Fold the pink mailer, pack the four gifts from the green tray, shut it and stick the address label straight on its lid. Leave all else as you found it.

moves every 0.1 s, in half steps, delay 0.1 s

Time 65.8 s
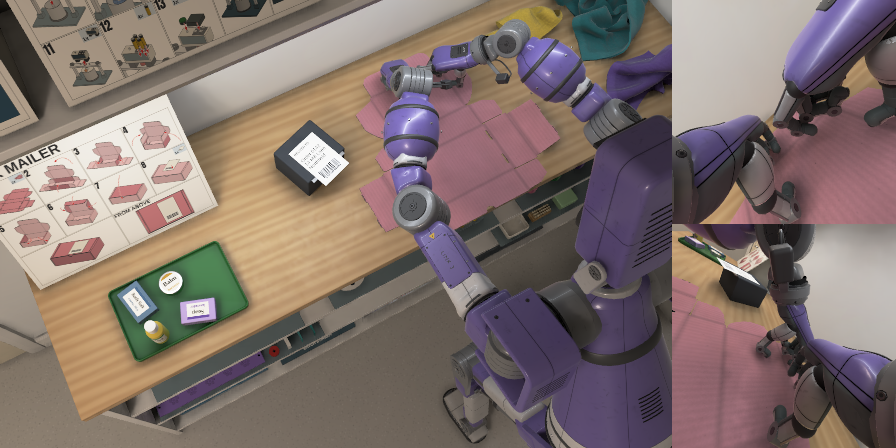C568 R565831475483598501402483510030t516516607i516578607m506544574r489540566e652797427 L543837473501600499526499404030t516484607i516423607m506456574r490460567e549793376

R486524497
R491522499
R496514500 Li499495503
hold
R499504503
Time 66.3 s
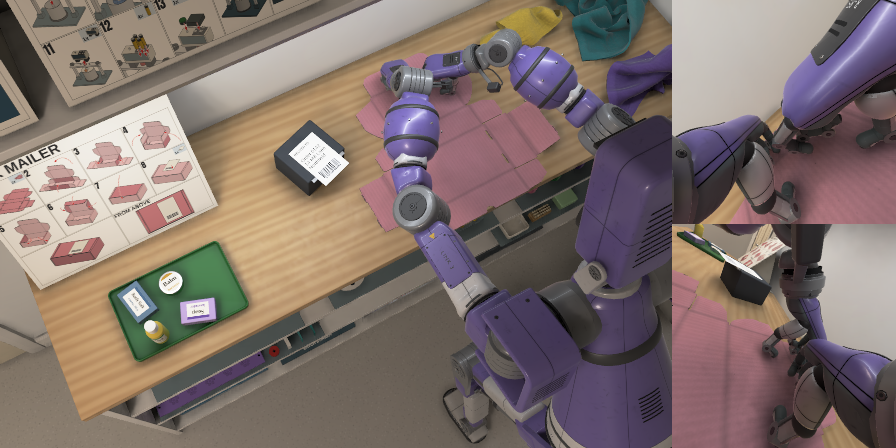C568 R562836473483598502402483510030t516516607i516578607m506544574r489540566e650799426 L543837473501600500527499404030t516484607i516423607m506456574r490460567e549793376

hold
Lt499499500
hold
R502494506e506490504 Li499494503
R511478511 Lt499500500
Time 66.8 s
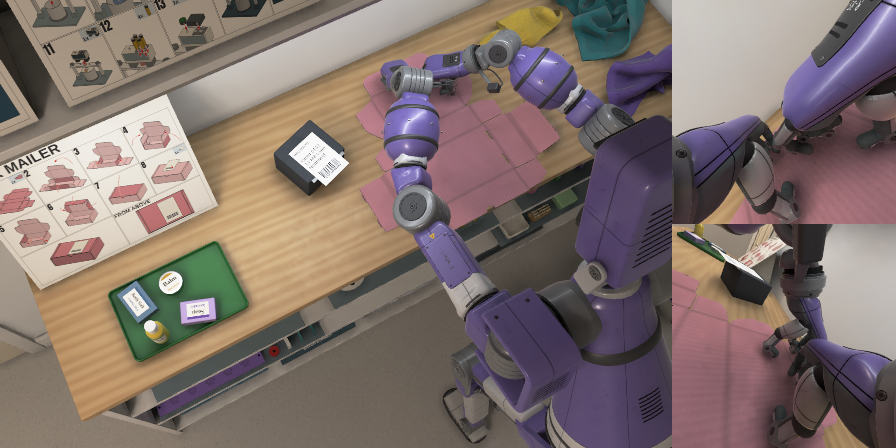C568 R562835474483598502402483510030t516516607i516578607m506544574r489540566e651799427 L543837473501600500527499404029t516484607i516423607m506456574r490460567e548793376

R522470517
R532476522
R540474525 L497516497
R541468527 L497496497
R543460528 L496456495496502500500i499494503
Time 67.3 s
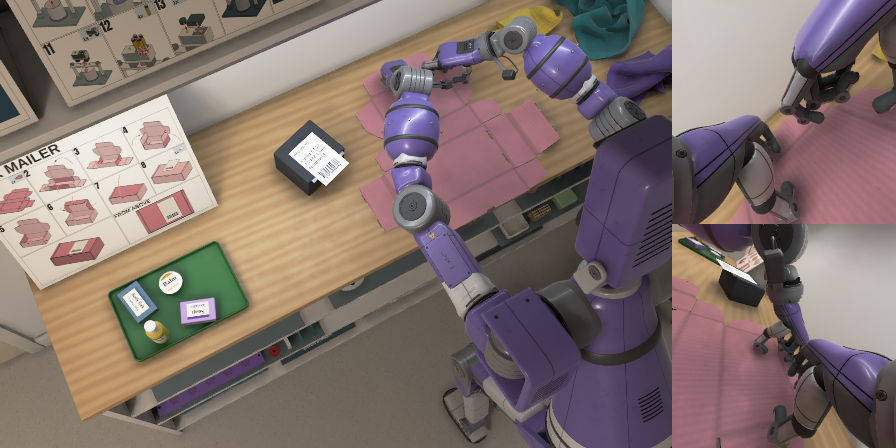C568 R571827479482598502402482510030t516516607i516578607m506544574r489540566e657795429 L543837473501600499527498404030t515484607i516420609m506456574r490460567e548792376

R545456527 L494408491497504499500
R520464518499516496500 L487400473502520499500t501500500i501503498
R472484505496542489500 L473434442506546500500i501505498e415498444
R431500493492560486500 L458474418510564498500i501505498
R416502490491568484500 L453494409510570498500
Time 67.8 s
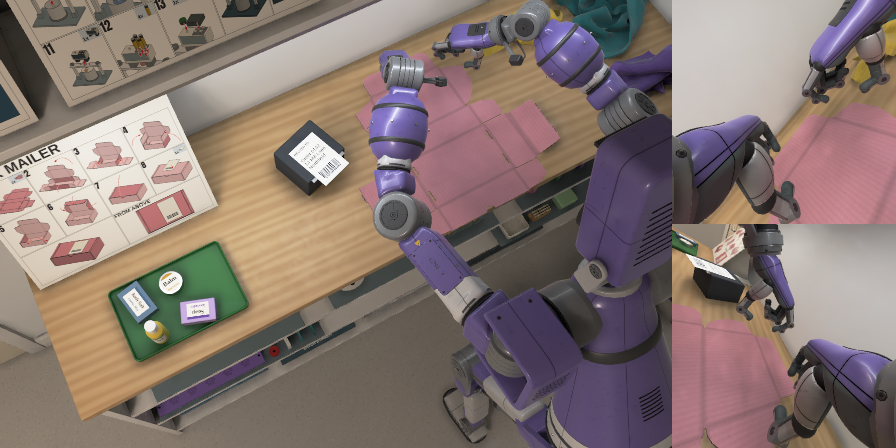C568 R571820483489599502407490535030t516516607i516578607m506544574r489540566e655789430 L538819463501600502498502400030t516484607i516421608m506456574r490460567e533789365

R422516493494568485500 L458520416509566496500
R433542494497560486500e413480477 L469558433507556497500
R451566496496544491500e429500474 L480582454506538498500
R476572499 L489584478501518497500
R496564500 L498560494
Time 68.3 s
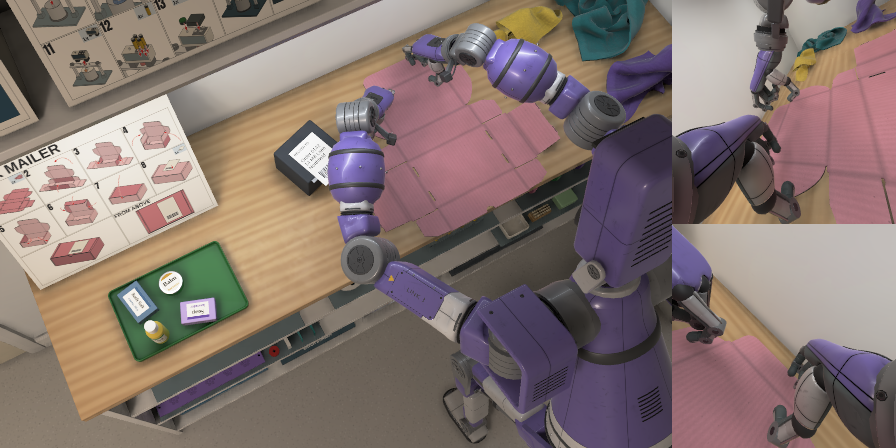C568 R556832481500600499431501572030t516516607i516578607m506544574r489540566e637788425 L531832448504600508458509410029t516484607i516422608m506456574r490460567e524801352

R503542501502500499500 L502530499
R499524498
R499520498499500498500
R502520499497500497500
R502526499
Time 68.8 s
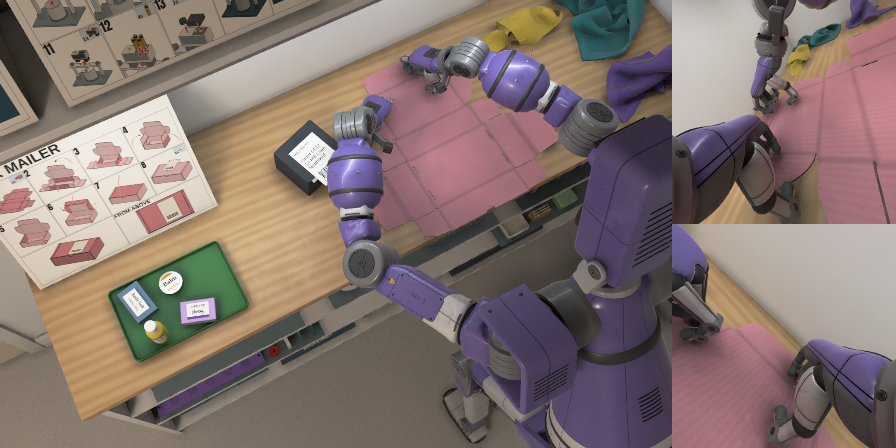C568 R557838481501600499431501572029t516517607i516579607m506544574r489540566e636790423 L531836447504600508458509410029t516484607i516422608m506456574r490460567e525802351

R502528499497500497500i500499501 L499502503
hold
Rt500499501i500499502
hold
Rt500498501i500498503
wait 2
L498504505
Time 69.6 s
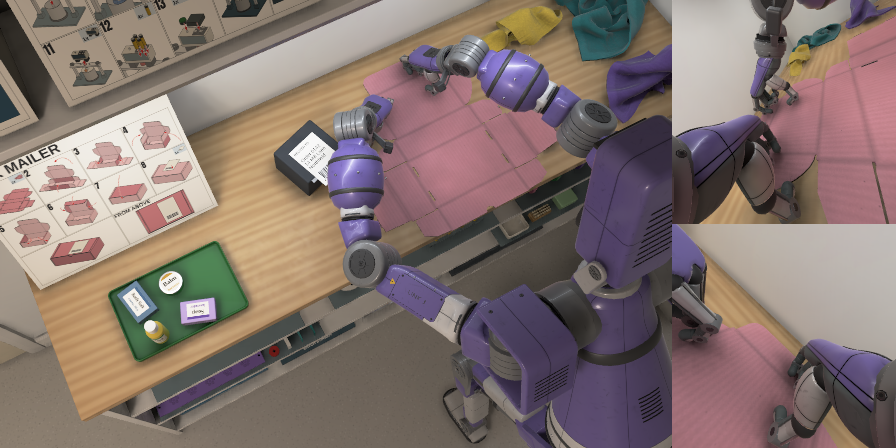C568 R556838481501600499431502572030t516516607i516578607m506544574r489540566e635790423 L531836447504600507458509410029t516484607i516422608m506456574r490460567e525802351

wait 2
L497502503
Ri500500502
R503526497 L500500504500498500500
R503508497i500500503 L507488517500488500500
R504480499 L513478532498476501500
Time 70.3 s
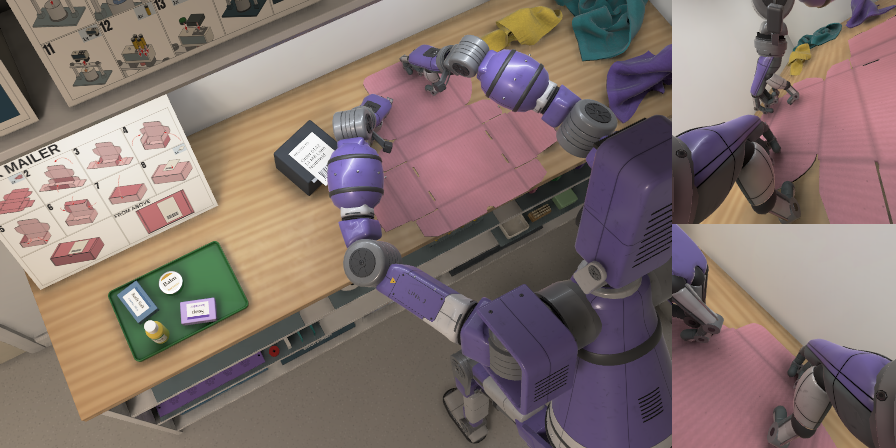C568 R556838481501600498431502573030t516516607i516578607m506544574r489540566e635790423 L531836448504600508459509409029t516484607i516422608m506456574r490460567e525802352

R506434498499496498500 L524482555494458502500
R514396499501490502500t500501499i500500499 L534492575492442501500
R545412495502468506500i500500498 L540496585492434501500
R579452492503444507500e608502534 L540502585493434503500
R598484491504432509500 L531512567495448504500
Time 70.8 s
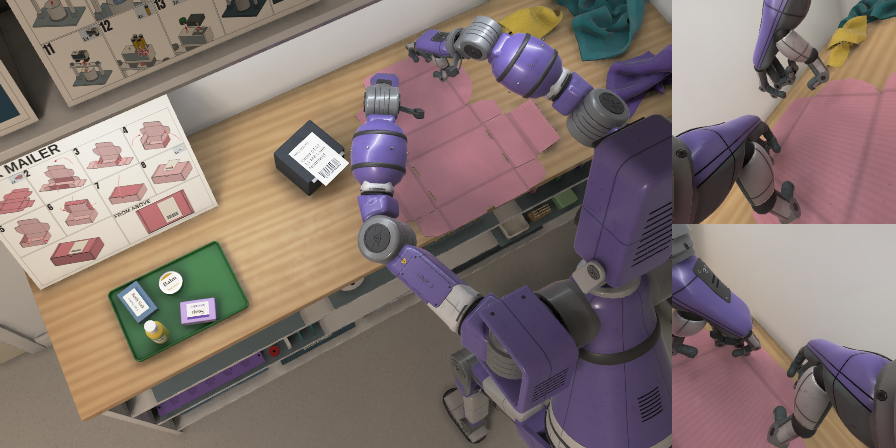C568 R563820480500600500420500560029t516516607i516578608m506544574r489540566e649785429 L538832465502600502504502400029t516484607i516422608m506456574r490460567e539795369

R597502489504428509500 L520520546497462503500
R580538490504440509500 L508524520499480503500
R560570493501454508500 L501522508
R537584496499474503500 L498524501498500501500
R513574499498490501500 L499522498497500499500
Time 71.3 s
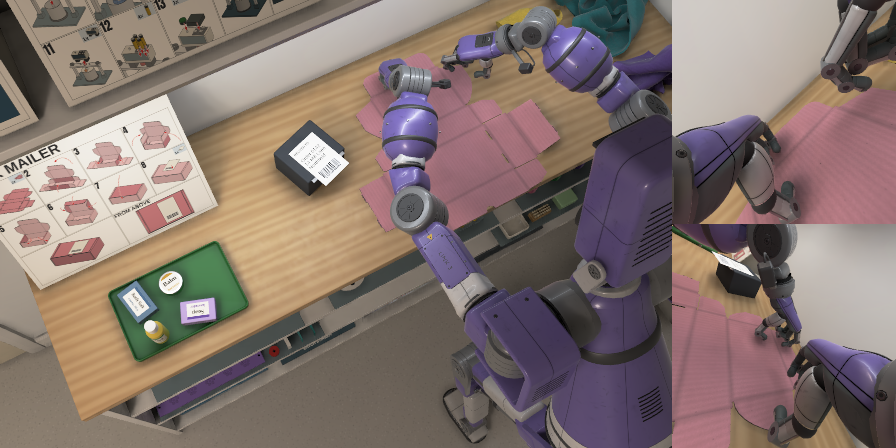C568 R583828478491600501401491512029t516516607i516578608m506544574r489540566e667796430 L542837474500600500527500404029t516484607i516423607m506456574r490460567e548793375

R502546499 L501524497
R498518501 L501528497496500500500t500501500
Li500500501
hold
hold
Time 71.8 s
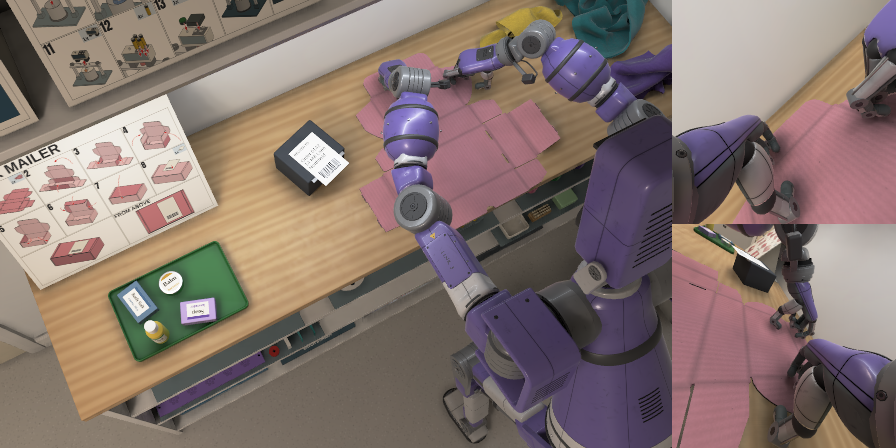C568 R584836478491600501401491510029t516516607i516578608m506544574r489540566e666798429 L542837473500600499527499404029t516483606i516422606m506456574r490460567e549793376

R496510501
R493518503
R493516505 Lt501502501i500500502
R495508504 L501528497
R488504503 L503528497
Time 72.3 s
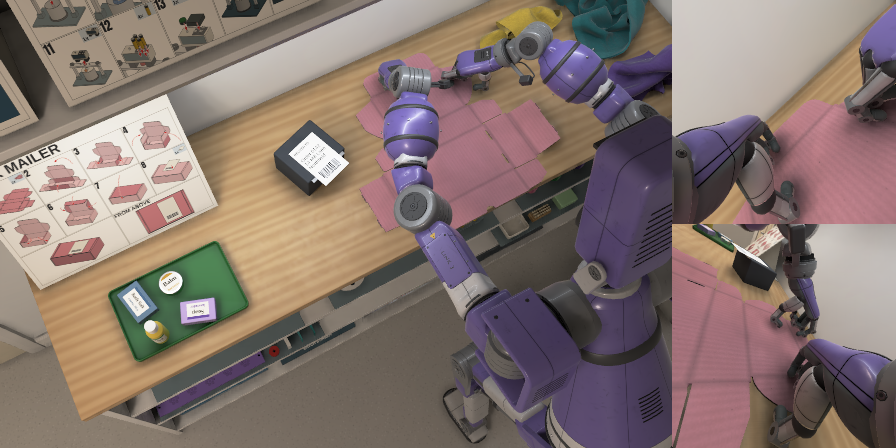C568 R583838478491600501401491510029t516516607i516578608m506544574r489540566e665799429 L542837474500600499527499404029t516483607i516422607m506456574r490460567e549793376

R478504504 L506528498
R476504505 L507528497t501503501i500500503
R480504504t499501500
hold
R486506501501500502500t498505499 Lt503503500
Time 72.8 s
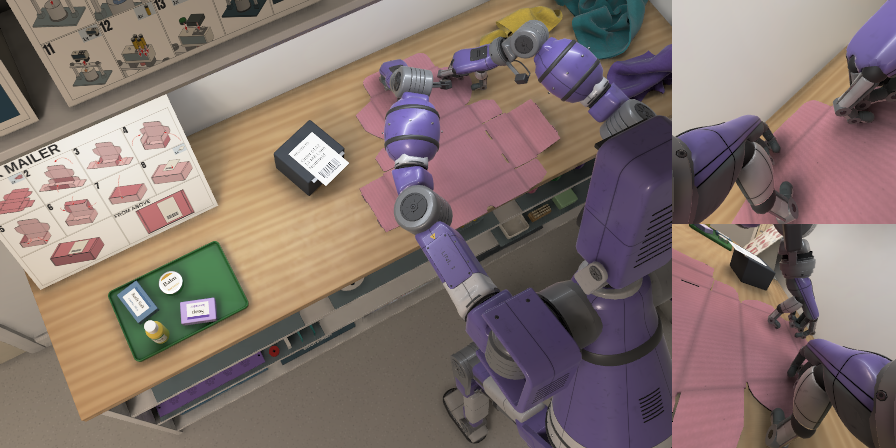C568 R581837478492600500401492511034t518512608i516578608m506544574r489540566e662798429 L542837474500600500527500404029t514483607i516422607m506456574r490460567e549793376

R487500499
R487494499t497507498 Lt504504500
R484486498t497508497
R483480496t498509496 Lt504503500
R483482494t498509495 Lt505503500
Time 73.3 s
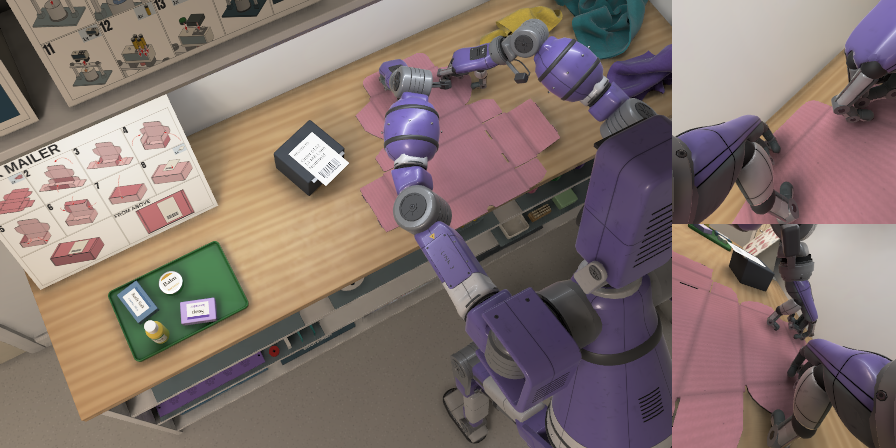C568 R581835478492600501401492511033t515512609i516578608m506544574r489540566e662797429 L542837474500600500527500404029t515484607i516423607m506456574r490460567e549793376

R485490495t499509495
R504504499 L503530497
R533520506t501497501 L497530497i499499502
R529526508t501495502 Li499498502
R509524505t501495502
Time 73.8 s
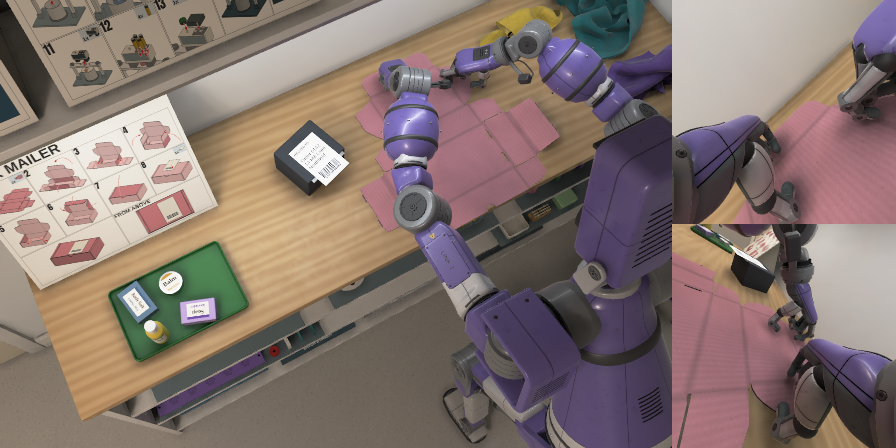C568 R584836478491600501401491511027t515518606i516578608m506544574r489540566e666799429 L542837474500600499526500404030t516484607i516423607m506456574r490460567e549793376

R493514503499500498500
R489506504
R484504504 L500530496
R480504504t501500500 L505530496i499497502
R483502505
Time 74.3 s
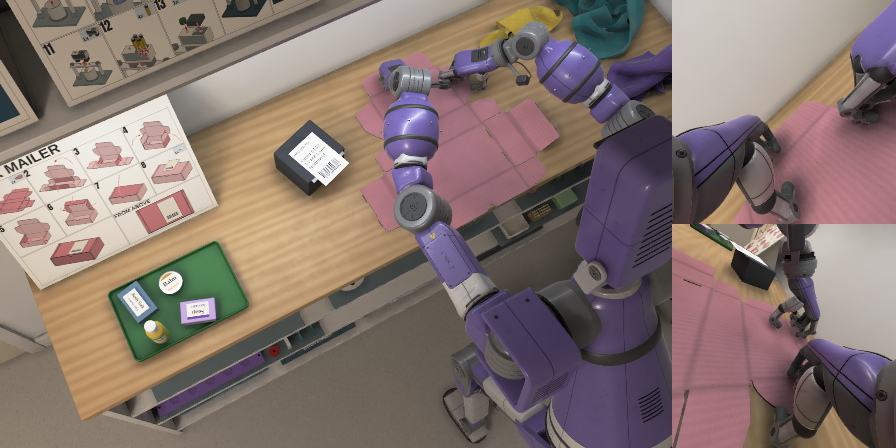C568 R581838478492600501401492511031t516515607i516578608m506544574r489540566e662799429 L542837474500600500526500404030t516484607i516423607m506456574r490460567e549793376

R486502501 L507530497i499497503
R487498501
R487492499t499504499e499490503
R486486497
R483480496t500506498
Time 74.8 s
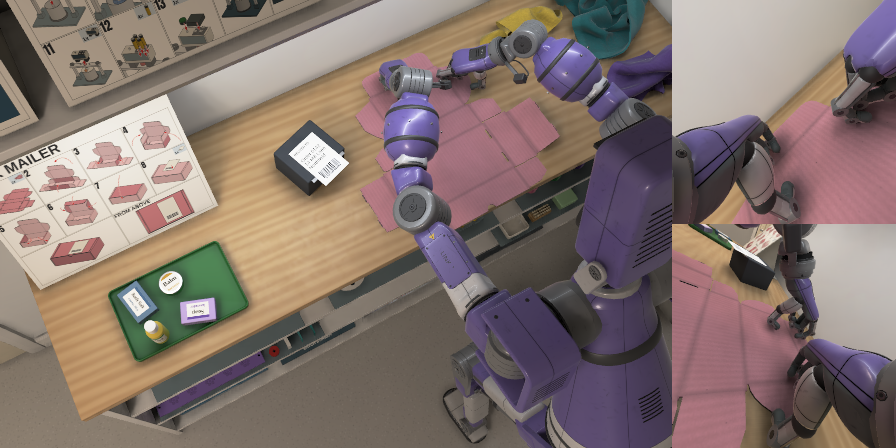C568 R580836478492600501401492511033t516512609i516578608m506544574r489540566e662797429 L542837473500600500527500404030t516484607i516422607m506456574r490460567e549793376

R483478494t500506497 L506530498
R481476490t500507496
R478478487t501508496 L504530499
R473484487t501507496
R471492486 L501530497
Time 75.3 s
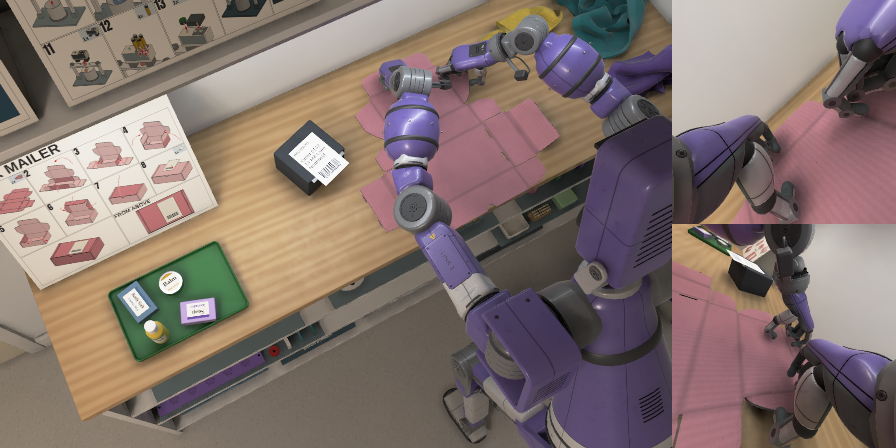C568 R578830476492600501401492511029t516517606i516578608m506544574r489540566e662795430 L542837473500600500527500404030t516484607i516422607m506456574r490460567e549793376

R469498487t501504498
R471502488t500502498 L499530498
R474504493501500502500t500500499
R467508513502500510500t499499500 L497530497
R459512532501500519500t499498500
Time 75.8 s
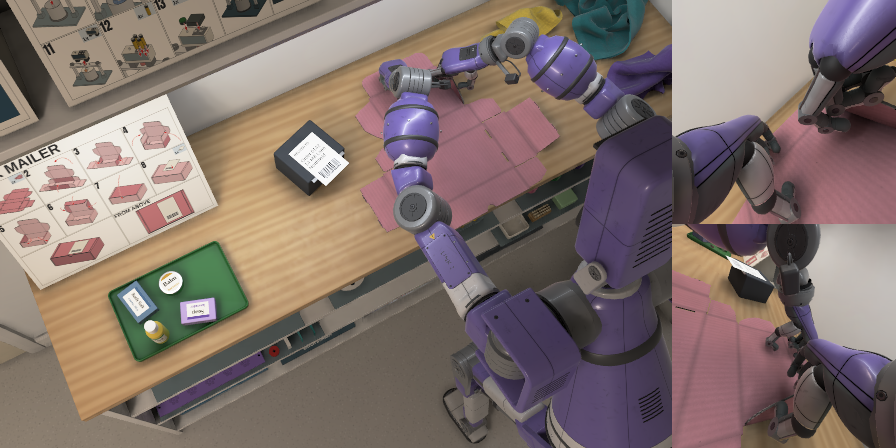C568 R571829474489599501401489511025t517520605i516578608m506544574r489540566e657795429 L542837474500600500526500404030t517484607i516423607m506456574r490460567e549793376

R461516520t499497500 Lt502503500i499496503
R467516498t500497500
R473522491t500497500 L499530496t502502500
R477526492501500502500
R483526496t500498500
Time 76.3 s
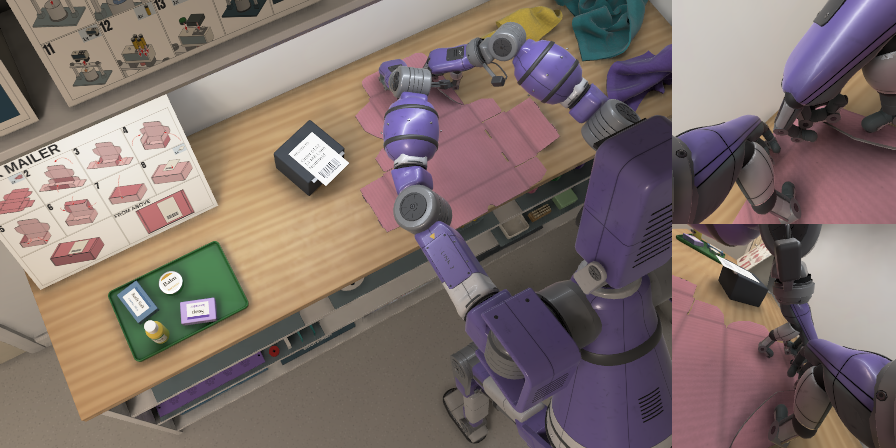C568 R563833474483599502402483510029t516517606i516578608m506544574r489540566e651797427 L542837474500600500526500404030t517484607i516423607m506456574r490460567e549793376

R491522499t500498500 Li499495503
R496514500
R496508501
Rt501498500 Lt501502500
Li499495503
R500506504
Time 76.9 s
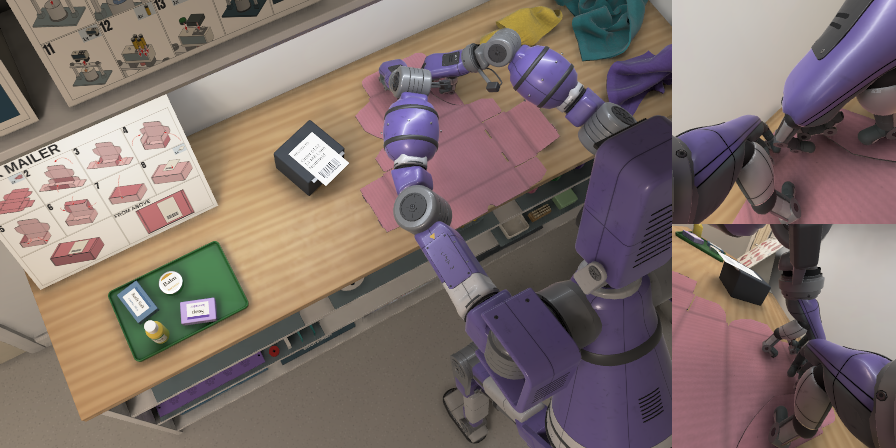C568 R562835474483598502402483510030t515516607i516578608m506544574r489540566e650798427 L542837474500600500526500404030t516484607i516423607m506456574r490460567e549793376

R507492508t502499500 Li499494503
R516478513
R529472519 Lt501501500
R538476526 L499526496
R541470527 L499508496
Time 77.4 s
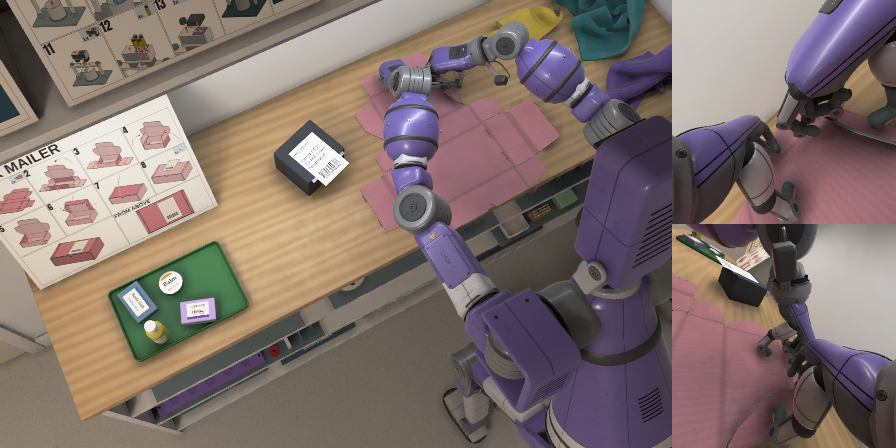C568 R568830477483598502402483510030t517515607i516578608m506544574r489540566e654796428 L542837474500600500526500404030t516484607i516422607m506456574r490460567e549793376

R541462527t499500500e526472511 L499482496
R543458526t499501500 L496434495497502499500t499500500
R539458523499506498500 L493396488499510498500i500501499e474450493
R498474512497528493500 L481414458504534499500t499499500i501504498
R448492499495554487500 L467454427508556499500i501505498
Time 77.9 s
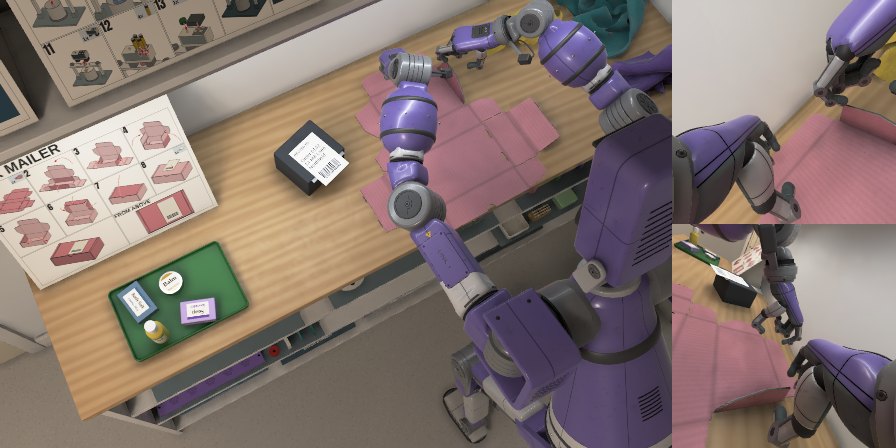C568 R576820483485599502403485519029t516516607i516578608m506544574r489540566e659790430 L541821470500600500516500401032t516484607i515419609m506456574r490460567e541787373

R419502491491566484500 L454486411510568498500
R417506492492568486500 L455502408512572497500
R429530496495564487500 L465538423510562498500
R442556495497554488500 L475572443506546498500
R462572498499532492500 L485586467501526497500
